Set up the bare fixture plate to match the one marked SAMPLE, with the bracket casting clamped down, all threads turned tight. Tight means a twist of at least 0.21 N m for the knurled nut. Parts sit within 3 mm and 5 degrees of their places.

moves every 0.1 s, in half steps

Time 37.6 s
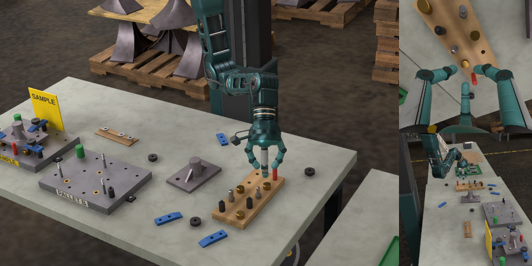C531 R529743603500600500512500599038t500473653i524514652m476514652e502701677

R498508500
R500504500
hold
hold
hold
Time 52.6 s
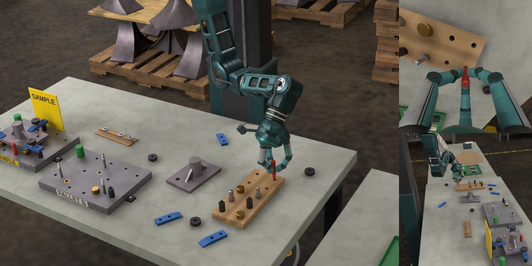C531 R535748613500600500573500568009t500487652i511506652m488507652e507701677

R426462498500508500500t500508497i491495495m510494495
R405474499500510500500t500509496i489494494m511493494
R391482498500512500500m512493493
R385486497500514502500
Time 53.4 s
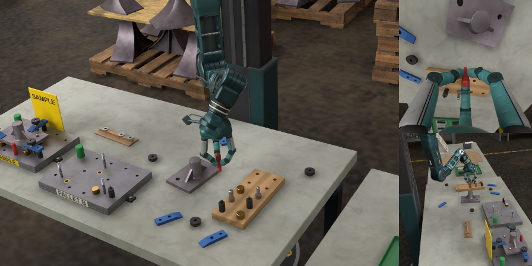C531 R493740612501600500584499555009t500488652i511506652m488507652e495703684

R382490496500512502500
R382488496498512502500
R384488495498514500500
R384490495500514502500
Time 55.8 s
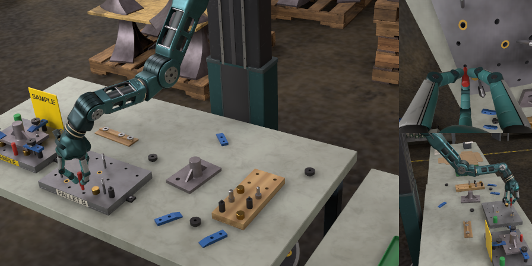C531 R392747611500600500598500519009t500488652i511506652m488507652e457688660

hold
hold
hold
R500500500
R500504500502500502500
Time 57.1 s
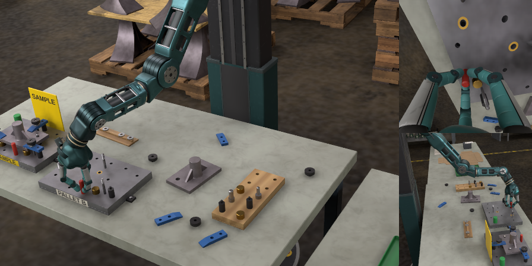C531 R392754610500600501598500519009t500488652i511506652m488507652e457687659

hold
Rt500505498i495497497m506496497
Rt500501500i499500500m501500500
Rt500499500i501500500m499500500
Rt500498500i501501500m499501500
Rt500498499i502501499m498501499
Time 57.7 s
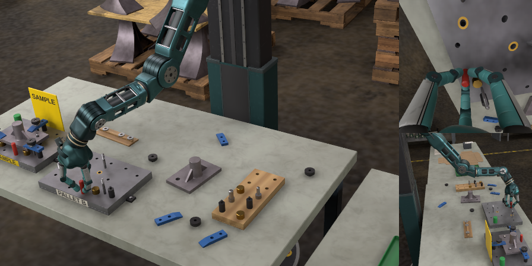C531 R393754610500600501598500519013t500485652i512507652m486508652e457687659

Rt500497500i502501500m498501500
Rt500495500i506503500m495503500
Rt500495500
Rt500496500
hold
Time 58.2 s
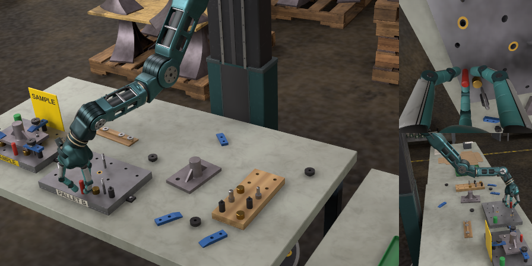C531 R393754610500600501598500519024t500480652i517510652m482510652e457687659

hold
hold
R500488500
R500466500
R504448499
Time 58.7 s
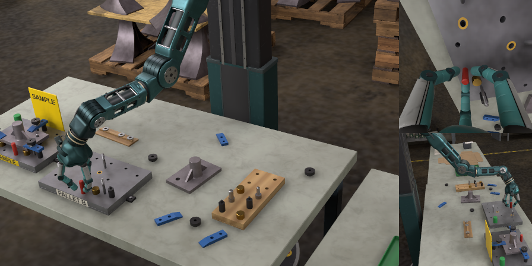C531 R393751610500600501598500519025t500479652i518510652m481511652e457687659

R514438499
R536442494
R565458487
R591476484502498498500
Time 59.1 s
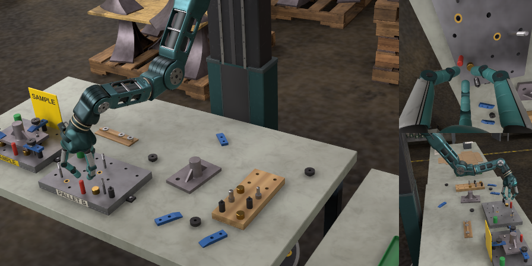C531 R399740609499600501598501519026t500479652i518510652m481511652e462690660

R607488482
R613494481500498498500
R614496480
R613496481500498498500
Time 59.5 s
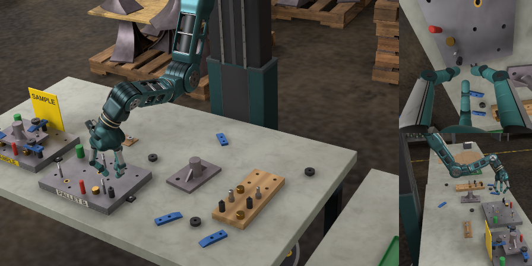C531 R422738605500600500598500521026t500479652i518510652m481511652e474695663

R613496481
R613498481500498500500
R614498480500496500500
R614496480
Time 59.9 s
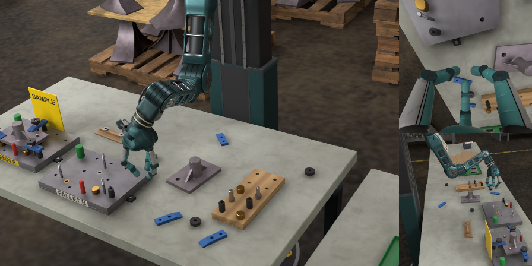C531 R445737601499600500597501522026t500479652i518510652m481511652e483698665

R613494481
R613496481502498498500
R613498481
R612496479500498498500
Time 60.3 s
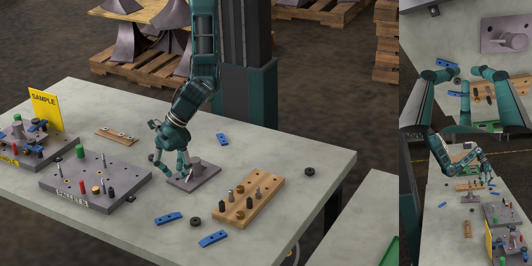C531 R469737597499600500597500524026t500479652i518510652m481511652e491698664

R614496478500498498500
R613498481500498498500
R611502481500498498500
R596512482500498498500
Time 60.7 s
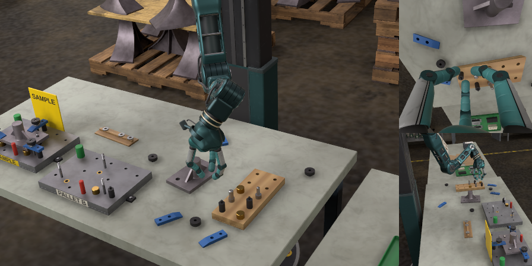C531 R492736592500600500597501525026t500479652i518510652m481511652e499696660

R573526488
R543534492
R520530498
R504522499
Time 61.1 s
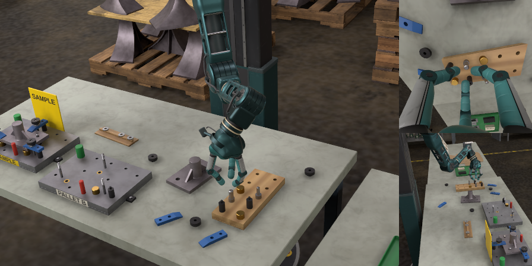C531 R503742590500600500597500526026t500479652i518510652m481511652e503695658

R498514500
R498508500
hold
hold
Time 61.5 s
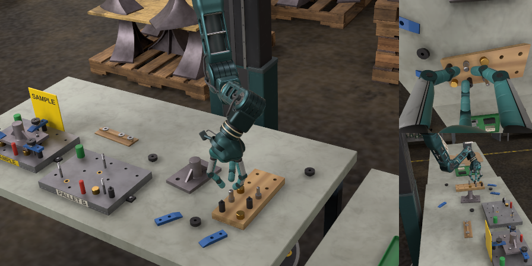C531 R503744590500600500597500526026t500479652i518510652m481511652e503695658

hold
R501518504
R501534506
R501544504
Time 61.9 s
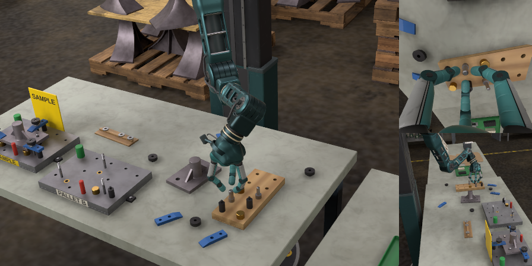C531 R503748591500600500597500526026t500479652i518510652m481511652e503695659

R500540500
R500532500
R500522500
hold
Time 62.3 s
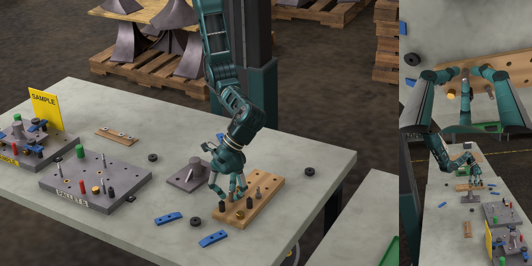C531 R503755591500600500597500526026t500479652i518510652m481511652e503696659

R500504500
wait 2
Rt500502500i498499500m502499500
Rt500504500i496498500m504498500
hold
Rt500504500i496498500m504497500
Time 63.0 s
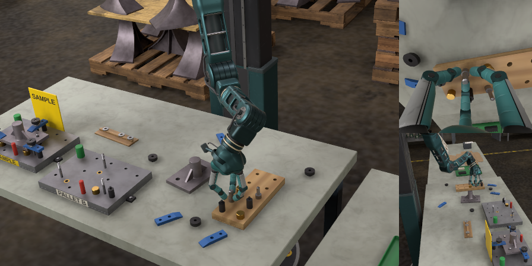C531 R503755591500600500597500526019t500482652i515509652m484509653e503696659

Rt500504500i496498500m504497500
Rt500504500i496498500m504497500
Rt500504500i496498500m505497499
Rt500504500i496498500m500500499
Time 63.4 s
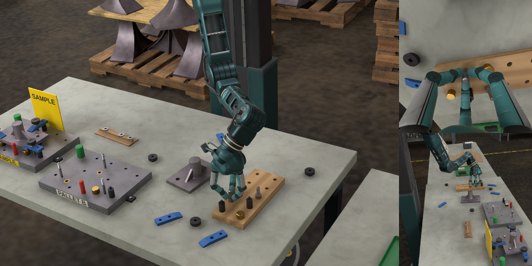C531 R503755591500600500597500526011t500486652i512507652m487507653e503696659

Rt500502499i497498498m504497498
Rt500505497i493496495m509495495
R500496500i492496495m511494495
R500480500
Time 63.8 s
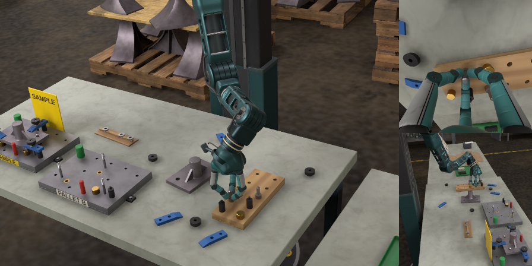C531 R503755591500600500597500526009t500487652i511506652m488507652e503696659

R496460501t500505497m509495495
R479450509
R457452518t500506497
R431464530t500507497i491495495m510494494
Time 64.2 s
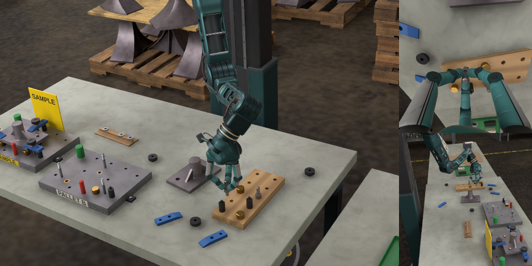C531 R499746593500600500597500526009t500487651i511506652m489507652e501697661

R412478536t500508496i490494494m511493493
R399488541500502500500i489494494m512493493
R395494544
R393496545500502502500
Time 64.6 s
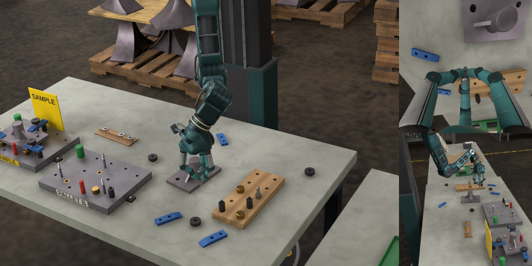C531 R479742601501600499597499525008t500487651i510506652m489507652e494700670

R393494545500502502500
R391494545
R391494545500502502500
R393494545
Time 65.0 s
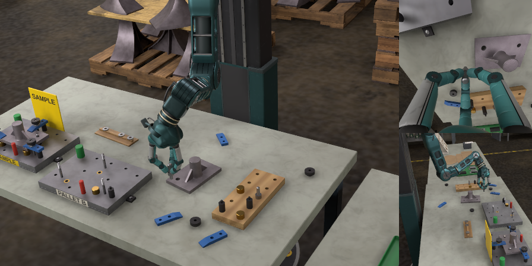C531 R457741611501600500597499524008t500487651i510506652m489507652e489702677

R393494543500502502500
R393494545500502500500
R391494545
R391494545500502502500
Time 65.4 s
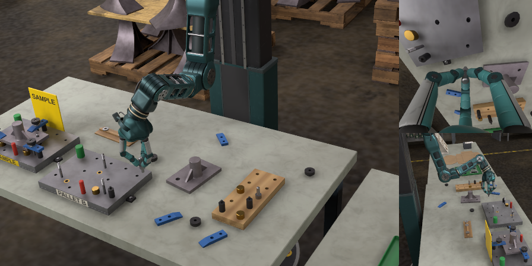C531 R435740620501600500597499523008t500487651i510506652m489507652e484702678

R393494543
R393494545500502502500
R393494545
R393494545500504502500
